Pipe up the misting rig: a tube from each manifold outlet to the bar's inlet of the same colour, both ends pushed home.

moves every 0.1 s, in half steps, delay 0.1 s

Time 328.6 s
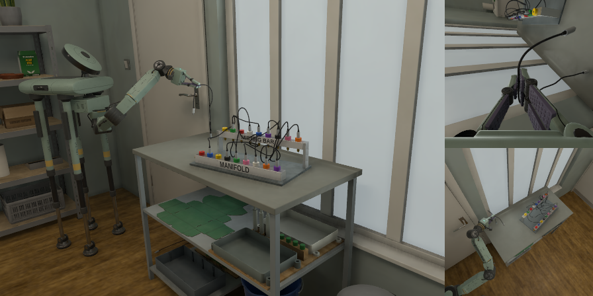C516 R463554742583537458468593518003e348587737

R558618430502500507500e509564488
R556618431502500509500e510560492
R558620432502500509500e518556500
R558616432502498509500e519550505
R556614429502498509500e524546510
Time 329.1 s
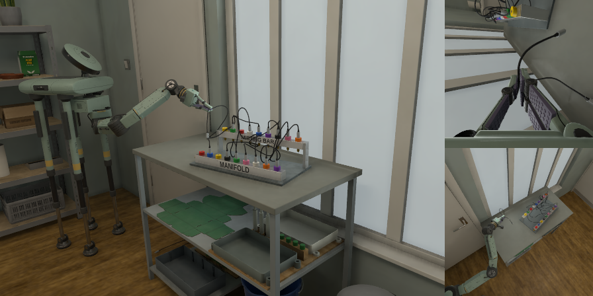C516 R478584723580544459461590520003e352602735

R555608429504500509500e529536517
R556612429504500509500e533532525
R554608433502500507500
R545592441503500505500
R533568457501502502500
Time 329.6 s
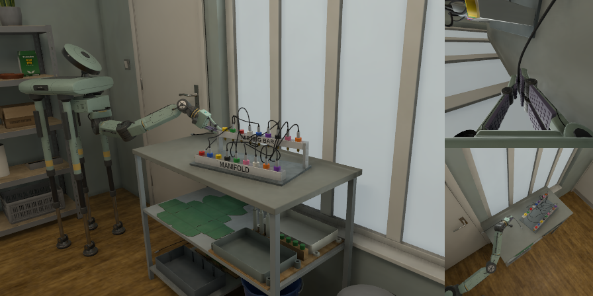C516 R494614704577552462454585523003e363612742

R519540472500502502500
R509522488500500502500
R503510495
hold
hold
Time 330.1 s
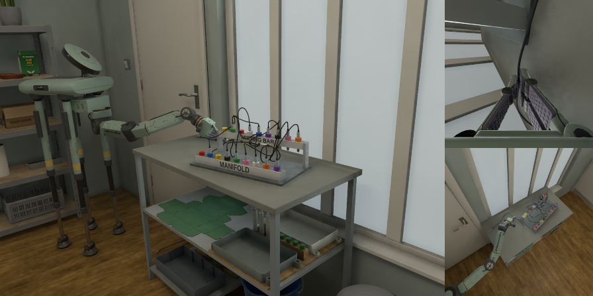C516 R496620700576553461453585524003e366613745

hold
R493496513500508502500
R483494527501518502500
R476496539503524503500
R473504545503528505500
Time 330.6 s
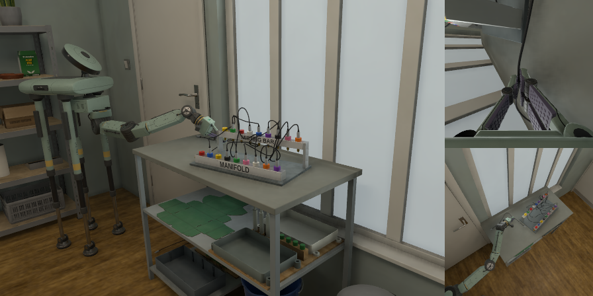C516 R494619703572554456454584528003e365613744

R475508541501524504500
R480510532501520502523
R488508516
hold
hold
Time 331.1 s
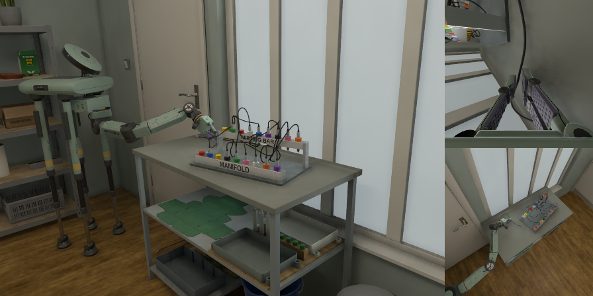C516 R489620711563556445458583537019e364614744

hold
hold
R500498502
R489488512e492492492
R476472521e483482484
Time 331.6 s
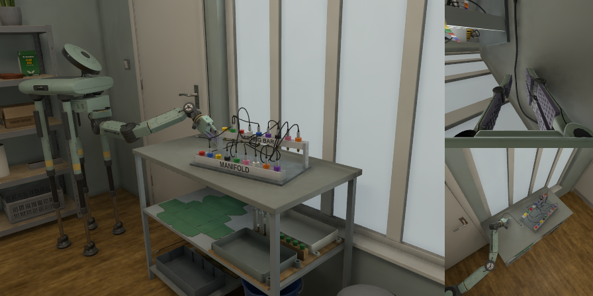C516 R489620711563556446458583537026e364614744

R464446530e480474481
R461434532e483472486
R474454522e493484494
Re500496500
R500498500
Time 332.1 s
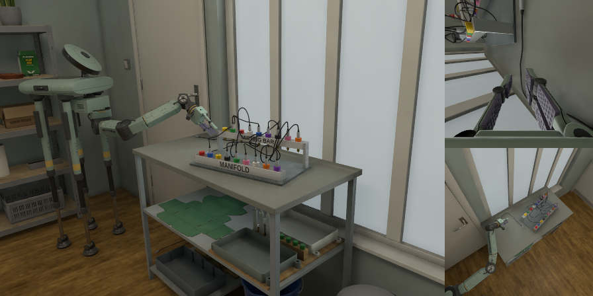C516 R481609718563556446458583537026e360609740

hold
R495498503500500502497
R476486523501496506500
R449470547501492513500
R418460575500488518500
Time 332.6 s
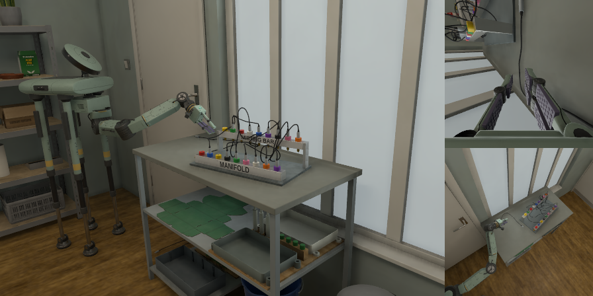C516 R478607721562558447455582536023e359609740

R398456598500484525500e466462479
R388464611501480529500e471458485
R385472618501476531500e474454489
R384490628498470534500e459428490
R387504633497466536500e446400495
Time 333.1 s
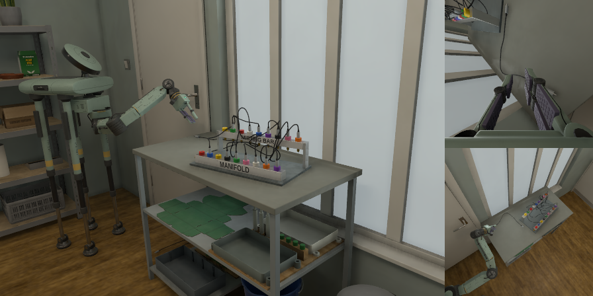C516 R450598749556571457432569525023e350601734

R388520637499460539500e460422503
R389534640498454541500e473440508
R405546617498450541500e490470506
R422556590498446541500e504502501
R443584562500444541500e501514496
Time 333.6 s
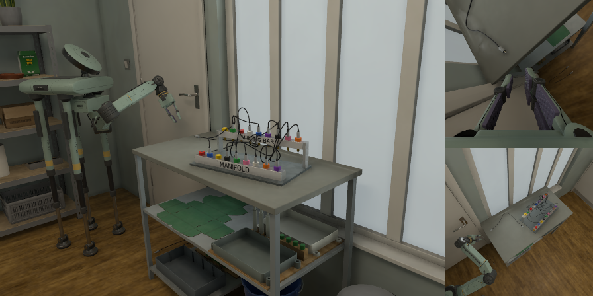C516 R423605782544586473410543490023e341583734

R458614545501446539500e499528489
R465646533500446535500e506558483
R471672528501448531500e512590478
R474688522502452527500e509602480
R473694518503454521500e500602484
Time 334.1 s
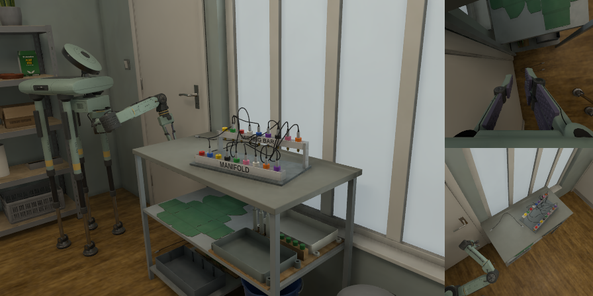C516 R413642792523597489417514446023e342595731

R472682512503458513500e487598485
R471676509502462507500
R469672507502468500500e470594488
R470662505503474495500e461584490
R467664502505476489500e447586491
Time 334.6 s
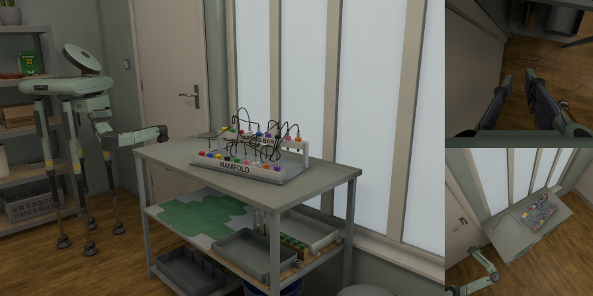C516 R406690795517598498439509421023e339622727

R467662500506480483500e436582492
R466660496505484481500e429584497
R467660494505484479500e414598508
R467662492507484479500e410596515
R467656490507486481500e423580520
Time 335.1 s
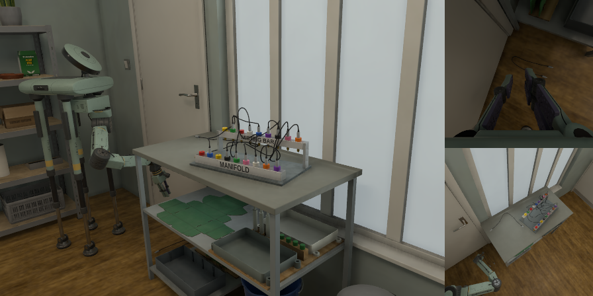C516 R397733796532594507457521412023e322646727

R472630487504488484500e444558519
R480594489503490488500
R488560491502494492500
R496532493
R499512496
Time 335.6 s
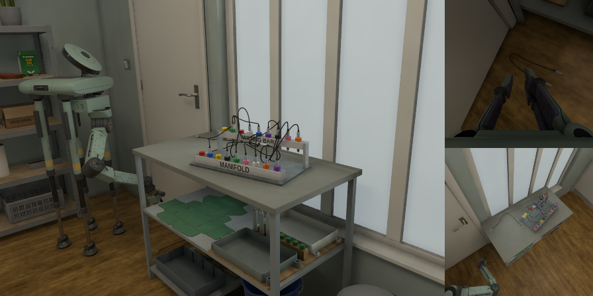C516 R391761794541590514468529410023e309660732

R499504498498500500500
R500500498
R500500498500500500500
hold
hold
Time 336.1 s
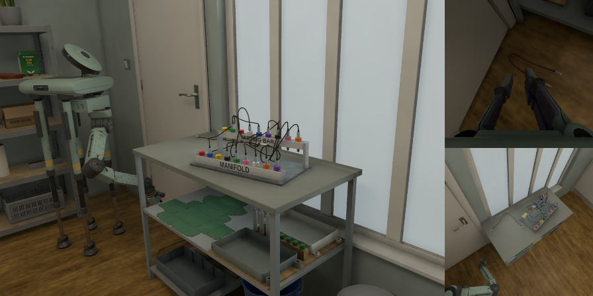C516 R391761793542590513468528409023e309661732

hold
R502500500
R506502499500500498500
R511504499499502494500e499506504
R517508496499504489500e497510505
R521510497499504487500e498514508
R525512498501502486500e498516510
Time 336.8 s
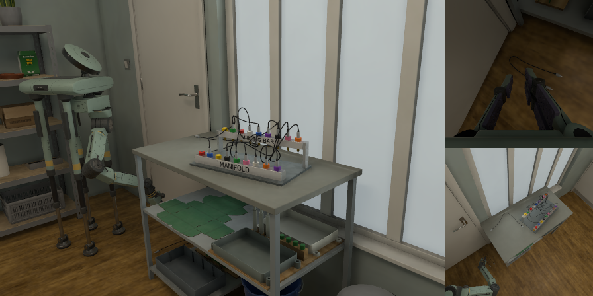C516 R394762793545588512468529410023e309662733

R529512501500502484500e497518512
R530514503500502482500e499522514
R529516509501500480500e498524516
R528518511503498478500e496526517
R524518518503494478500e495528521
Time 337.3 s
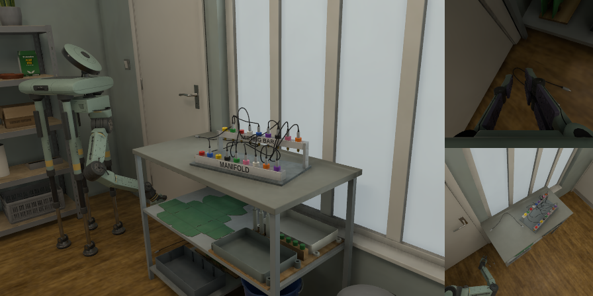C516 R401766793559580512472534410023e309667736

R519520525505492479500e495528521
R514520534507488479500e497528522
R512520544507480481500e501528523
R507514553504472483500e505522520
R501510562504466484500e512516517
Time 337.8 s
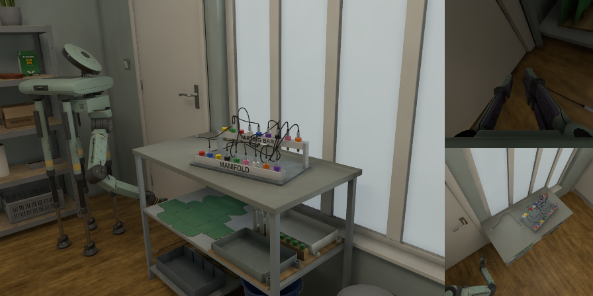C516 R406771803571566525491543410023e309675742

R494510565503458488500e518512513
R484516564502452492500e522508510
R470526556496448499500
R457536543490448506500
R450546529485450511500e522504510
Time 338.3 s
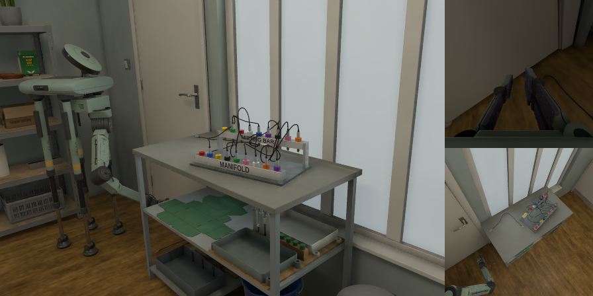C516 R403776818562561550527544414023e314677745

R443556513480454514500e522504510
R440564492475458519500e522504510
R441566473470462520500e525502508
R447566456464466520500e525502508
R453562441462470520500e522502510
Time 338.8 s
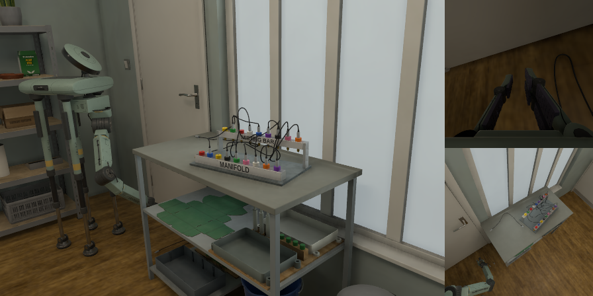C516 R388790819529578556555534424023e319679747

R461556431461476517500e520502509
R469548426461480515500e518502509
R477542424462484513500e518502509
R486532424463486509500e517502508
R491524430465490508500e513502507
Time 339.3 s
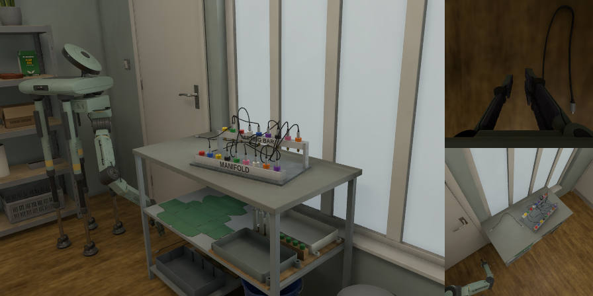C516 R378806799505596526568516428023e325679750

R495516437470492505500e511502507
R499512446474494504500e509502506
R500508457479496503500e507502506
R501504471485498501500e505502503
R500502482490498500500e501500502
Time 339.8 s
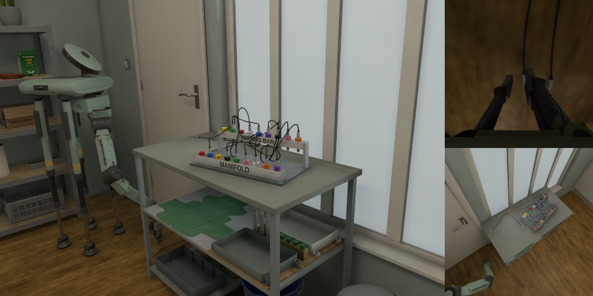C516 R377809785500600503571502430023e327680751

hold
hold
hold
R503534497
R506566493
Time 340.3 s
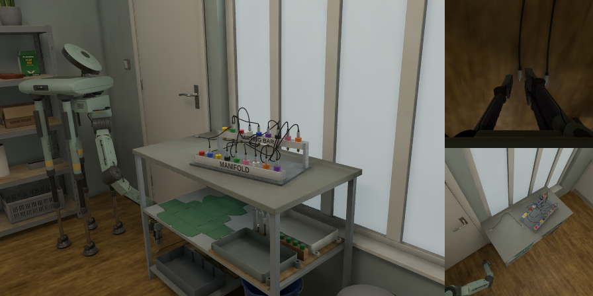C516 R377810783500600500572500431023e327681753

R505570495
R502550499
R500532500500500500500
R500520500
R500510498
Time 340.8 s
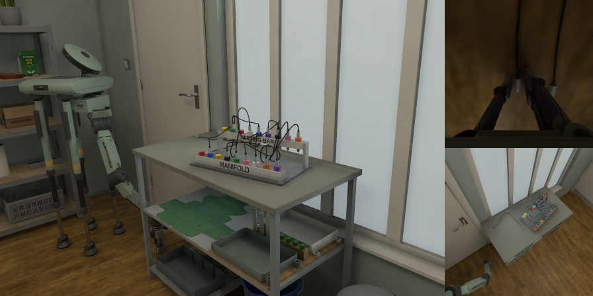C516 R378824782499600500572501431023e332687764

R500504500
R500502500
hold
R500500502500500500477
hold
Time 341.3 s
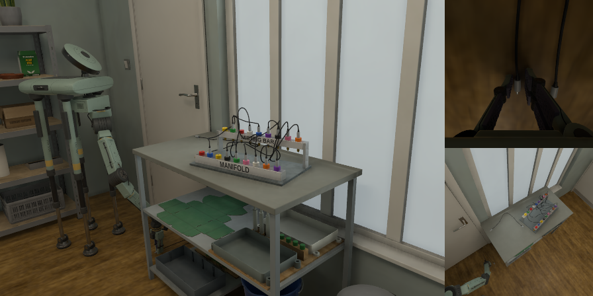C516 R378825782500600500572500431023e332688765

hold
hold
hold
hold
hold
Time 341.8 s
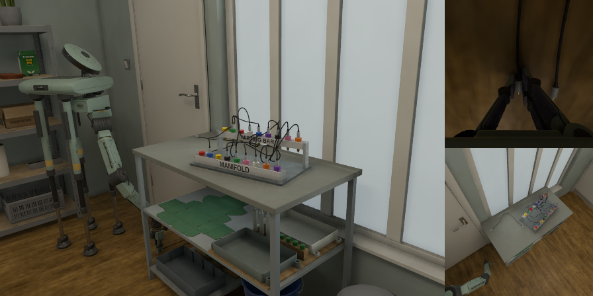C516 R378825782500600500572500431011e332688765

hold
hold
hold
R500476500
R502448500
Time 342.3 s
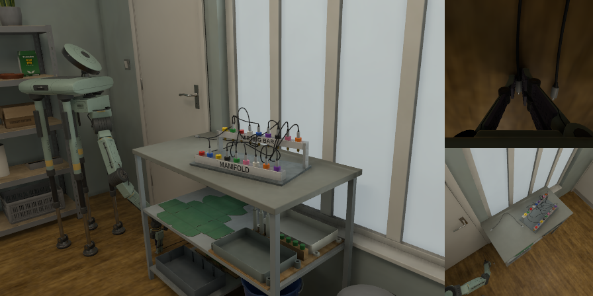C516 R378824782500600500572500431011e332688765

R508410502
R512384509e483442420
R517364514e486436424
R524356520e495434435
R527350523e504432443
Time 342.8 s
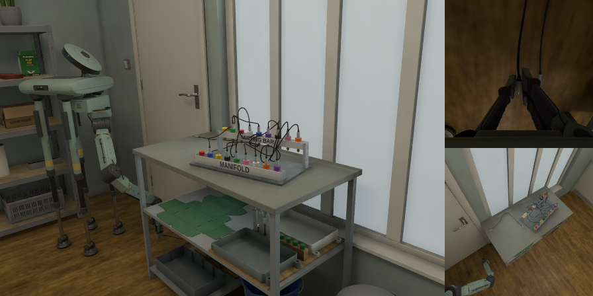C516 R381796785501600500572499431011e327675747

R527350523e510432451
R527350523e514434460
R527352523e516436467
R529350524e519436472
R529350524e524438477
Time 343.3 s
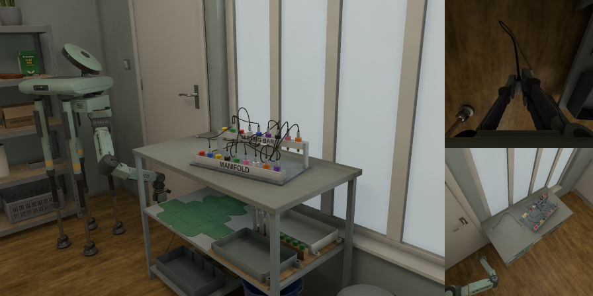C516 R388757790500600500572500431011e329658735

R527350523e527438482
R527352523e530438487
R527348523e531436489
R527352523e534438494
R527350523500498498500e532436496
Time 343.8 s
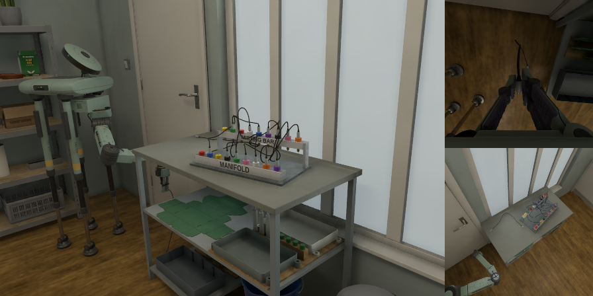C516 R395718796500600500572500430011e335641730

R525352523501498494500
R525350525502498484500
R525350525502496476500
R521352522501496469500e499442496
R521348522502496467500
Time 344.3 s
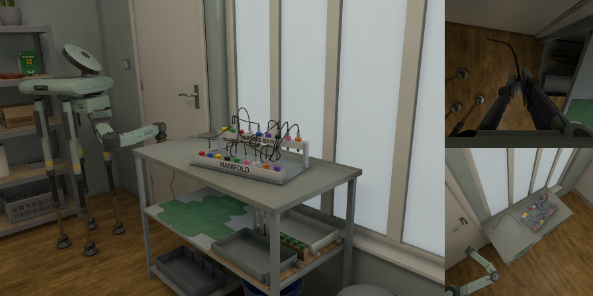C516 R401678802514599500573490432011e341623728

R523350522501494463500
R521352522501494461500
R521348524502494457500
R521350524500494457500e495448503
R517352523499494454500e497454505
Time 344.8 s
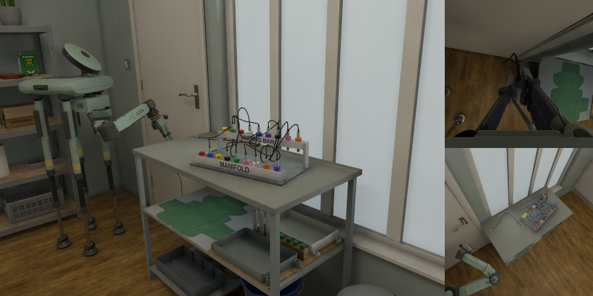C516 R407638808548588502568465435011e339607727

R513350524501496455500e495452505
R504346526501496453500
R495346528499494452500
R487350528497494452500
R483348529497496452500
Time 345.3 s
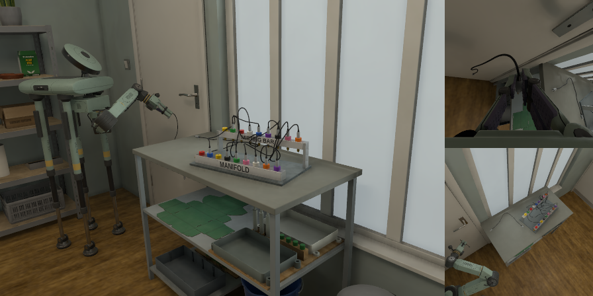C516 R408599814579561504550439439011e337593729

R481348528499498454500e496446517
R481348528498498456500e499448520
R481344528498496456500e496446524
R480344530498498458500e496442526
R481344528497498462500e496440532
